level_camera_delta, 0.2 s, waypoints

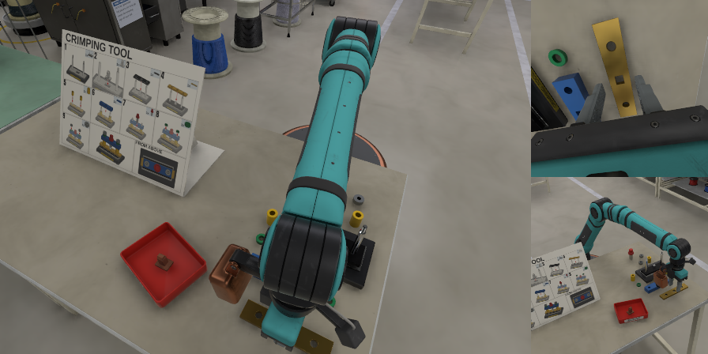R 50 526 164, 0 100 0, -43 0 -90, 46. Base. Camera 564, 2 73 69, 100 -3 0

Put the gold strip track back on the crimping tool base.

R500521500 B500500500
